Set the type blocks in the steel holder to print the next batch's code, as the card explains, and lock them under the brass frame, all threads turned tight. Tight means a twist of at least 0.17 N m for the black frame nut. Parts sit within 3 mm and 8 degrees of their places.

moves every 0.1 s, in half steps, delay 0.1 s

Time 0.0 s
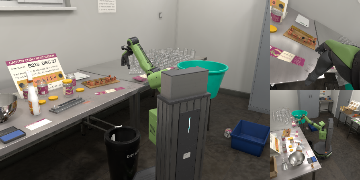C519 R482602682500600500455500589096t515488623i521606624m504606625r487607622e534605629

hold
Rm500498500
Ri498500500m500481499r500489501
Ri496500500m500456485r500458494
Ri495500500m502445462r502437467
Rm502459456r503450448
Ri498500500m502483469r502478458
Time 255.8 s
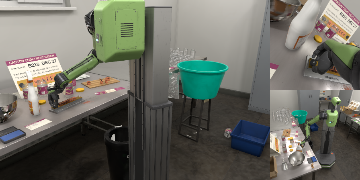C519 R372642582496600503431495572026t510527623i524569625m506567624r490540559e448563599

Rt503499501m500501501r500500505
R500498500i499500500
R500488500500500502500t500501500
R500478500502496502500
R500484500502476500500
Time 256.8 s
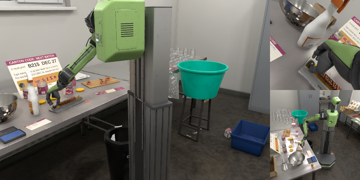C519 R372639582497600502402497522029t515525624i523569625m506570625r490540566e444546610

R500500498512400497500
R502498498517404506500
R504498498518414512500
R506500499516430514500
R504506499508460513500
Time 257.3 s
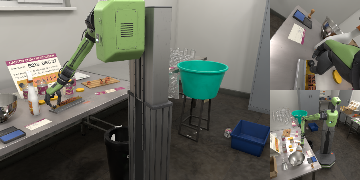C519 R372639582490599511420498440029t515525624i523569625m506570625r490540566e436535613

R502514500497486510500
R502516502493500509500
R502512502
R500506500498500502500
hold
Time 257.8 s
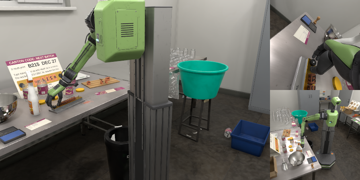C519 R372641582481598509428492431029t514525624i523569625m506570625r490540566e441540612

Rt502500500
hold
R500504502498502500500t502503500i500497500m500495500
R500504500498504498500t501504500i500496500
R498504500498510496500i500496500m500494499
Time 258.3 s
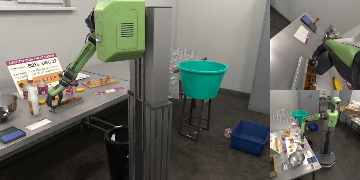C519 R372641582481598508428491432027t514525624i523567625m506567626r490540566e441540612

R496504501493528491500t502504500i500496500m500494499
R496504501488546487500t502504500i500501500m500499500
R496504501486560486500t502504500i500501500m500501500
R498504502486568488500t503504501
R498502500487572492500t503499501m500499500
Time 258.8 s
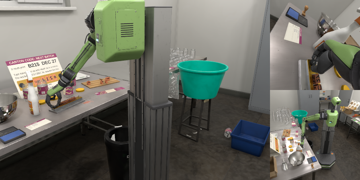C519 R372642582493600505408496462021t512529624i524566625m506565625r490540566e441540612

R498502498489574495500t504507498i500495499m500494498r500500499
R500502498492576499500t505517494i499490497m500490496r500500497
R500502498496576502500t505525491i498487496m500488495
R499500496499574504500t505523491r500500497
R499498496501574504500t506523492i498487496m499489496r500500497
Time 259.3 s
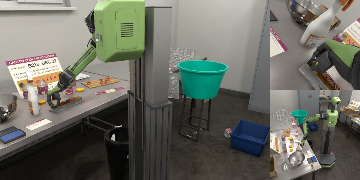C519 R372642583497600501404497528015t512533623i524564625m507561624r490540563e445548609

R498498496501574504500
R496498497500568502500i498486496r500500497
R498498498500542502500t506523491i498487496
R498498498500516500500r500501497
hold
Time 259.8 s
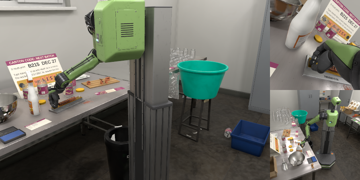C519 R372642582496600503431495572014t512533623i524564625m506560625r490540559e448563600

hold
Rt505518494i498490497m500492496r500501499
Rt502506498i499497499m500497499r500500501
Rt500499500i500501500m500501500
Rt500498500i500502500m500502500r500499501
Rt500497500i500503500m500503500
Rt501497500i500504500m500504500
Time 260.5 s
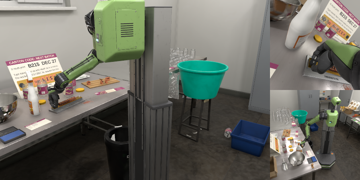C519 R372642582496600503431495572019t511530623i524566625m506563625r490541558e448563599

Rt502495500m500506500r500500503
Rt503496501r500499505
R500498500r500499506
R500488500502500502500r500500505
R500478500502496502500t501500500m501500500
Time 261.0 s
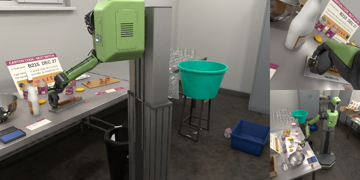C519 R372642582496600503431495572030t514524624i524569625m506569625r490540563e448563599

R500484500502476502500
R500494502500454498500r500500501
R500500502498428496500
R500502500497410492500
R500502498501402490500
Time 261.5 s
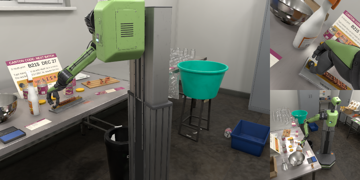C519 R372639582496600502408495539029t515525624i524569625m507569625r490540566e446551607

R500500498505400491500
R500500498512400498500
R502500498517404506500
R504498498518414512500
R506498499516430514500
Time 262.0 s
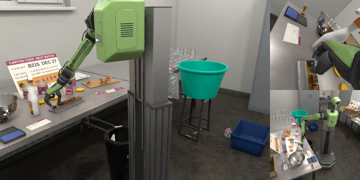C519 R372639582493599509413499451029t515525624i524569625m507569625r490540566e437536612

R504506501508460513500
R502514502497486510500
R502516500493500509500
R502512500495502507500
hold
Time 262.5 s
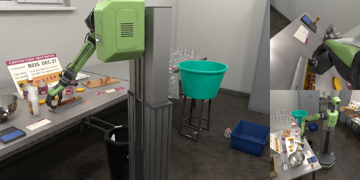C519 R372641582481598509428492431030t514524624i524569625m507569625r490540566e440539612

hold
Rt502500501
hold
Rt502503500i500496500m500496500
R498504502498504500500t502505500i500495500
R498504502496510497500i500495500m500496500
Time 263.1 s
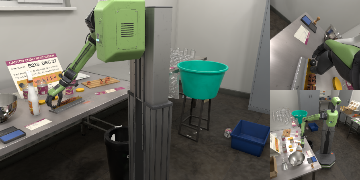C519 R372641582480598509428492431028t513525624i524569625m507568625r490540566e441540612

R496504501493528491500i500495500m500496500
R494506501488546487500t502505500i500499500m500498500
R496506501486560486500t502505500m500501500
R498504502486568488500t503505500
R496504502487572492500t504503499i499496499m499497499
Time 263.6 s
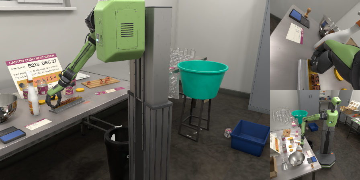C519 R372642582491599506410495456020t512530624i524564626m507565625r490540566e441540612

R498502500489574495500t505512496i498490497m499492497r500500498
R500502498492576499500t506521493i498486496m499488496r500500497
R499500496496576502500t506524491i498485495m500489496r500500497
R499500496499576504500t507524491i498485495r500500497
R499500496501574504500t509524491r500500497
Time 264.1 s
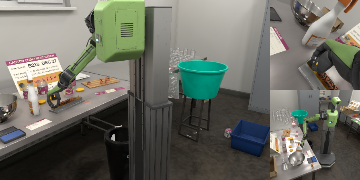C519 R372642583497600501402497522014t510533623i524563625m506561624r490540563e445548609

R499498496501572504500m499490496r500500497
R498498496500568502500i496485495r500500497
R498498498500544502500
R498498498t512523492r500501497
hold
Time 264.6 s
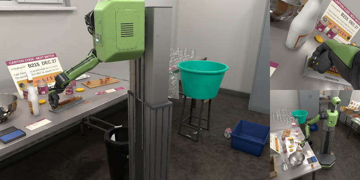C519 R372642582496600503430495571012t507534622i525562625m505560624r490540559e448563600

Rt514523492
Rt511517495i497489496m500493497r500501499
Rt504506499i499496499m500498499r500500501
Rt500499500i500501500m500501500
Rt500498500i500502500m500502500
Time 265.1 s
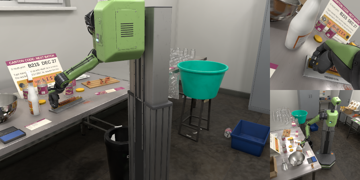C519 R372642582496600503431495572014t507533623i524563626m505560624r490541557e448563600

Rt500497500i500503500m500503500
Rt501496500i500504500m500504500
Rt505494501i500505500m500507501r500499504
Rt507495501m501506501r500499506
Rt506497501i499501500r500499506
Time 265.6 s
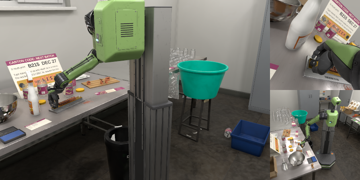C519 R372642582496600503431495572026t509526623i524569626m505567625r490540560e448563600

Rt504499501m501501500r500500504
R502498500
R502488500502500500500
R500480500502496502500t501500500r500500501
R498484500502478502500
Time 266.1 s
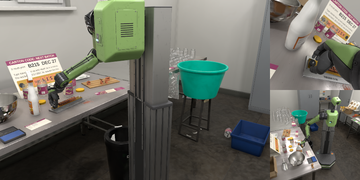C519 R372640582495600504431494572029t514525625i524569626m507569625r490540565e448563600

R500494502500454498500
R500500502498428496500
R500502500497410492500
R500502498501400490500
R500500498505398491500
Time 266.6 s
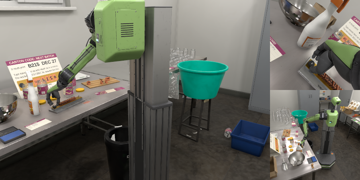C519 R372639582497600501402497522029t515525624i523569626m507569625r490540566e444546610

R500500498512400498500
R502498498517404506500
R504498498518416512500
R504500499516432514500
R504506499508460513500
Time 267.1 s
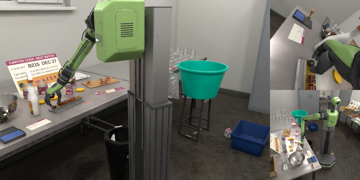C519 R372639582489599511420498440029t515525624i524569626m507569625r490540566e436535613

R502514500497486510500
R502516502493498509500
R502512500
R502506500498500502500
hold
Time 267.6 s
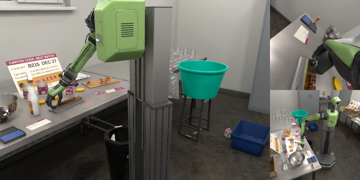C519 R372641582480598509428491431029t513525624i524569626m507569625r490540566e441540612

hold
R498504502498506498500t502504500i500495500m500496500
R498504502496512497500t502505500i500494500m500495500
R496506501493528493500i500494500m500495500
R494506501488544487500t502505500i500498499m500495500
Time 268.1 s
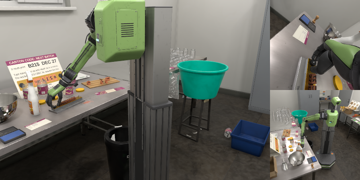C519 R372642582483598508424492436025t512526624i524565626m507566625r490540566e441540612

R496506501486560486500t503506500m499500500
R496504502486568486500t504505500
R498504500487572492500t504500500m500499499
R498502500489574495500t505508498i499494499m500493498r500500499
R500502498492576499500t505518494i498489497m500489496r500500497
